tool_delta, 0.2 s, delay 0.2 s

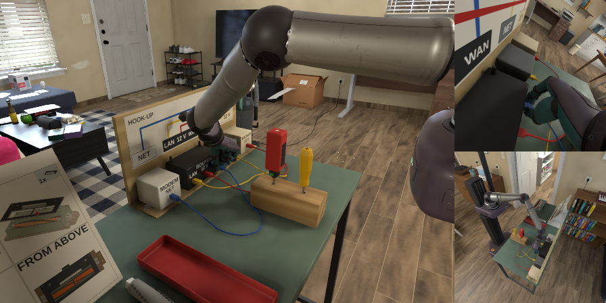R -31 458 863, -11 99 11, 68 -1 74, 8, tips 13 35 124, 21 57 126, 7 59 124, -10 43 56, -22 42 51. Base. Camera 1261, -1 43 90, 100 2 0

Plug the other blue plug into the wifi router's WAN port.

R514493503499501502492t507530486i499481492m499487493r500500499l501499500 B500500500
